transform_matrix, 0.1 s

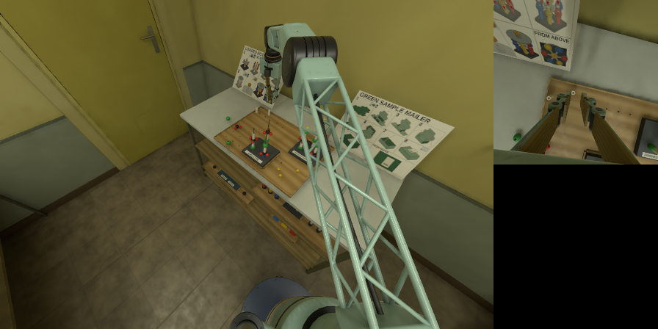R 1020 520 144, 10 -4 -99, -24 -97 2, 26. Base. Camera 48 241 784, 54 25 -80, 42 -91 0
matrix: 0.966 -0.237 0.104 1.020 -0.234 -0.971 -0.042 0.520 0.111 0.016 -0.994 0.144; gripper: 0.026
base: 0.000 0.000 0.000

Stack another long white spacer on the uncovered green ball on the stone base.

matrix: 0.963 -0.233 0.131 1.031 -0.231 -0.972 -0.035 0.523 0.136 0.004 -0.991 0.105
